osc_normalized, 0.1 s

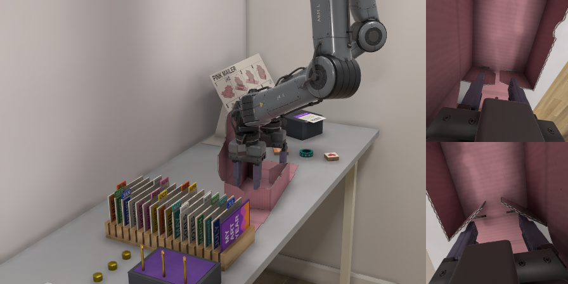R 226 -59 822, 1 11 -99, 100 -4 0, 80. L 237 152 859, 1 0 -100, -100 9 -1, 48. Base. Camera -181 1647 1552, 31 -89 -34, -95 -32 -3

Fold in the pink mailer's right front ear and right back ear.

[-0.005, -0.094, 0.004, -0.039, -0.002, -0.015, 0.15, 0.000, 0.000, 0.000, 0.000, 0.000, 0.000, -0.06, 0.000, 0.000, 0.000]
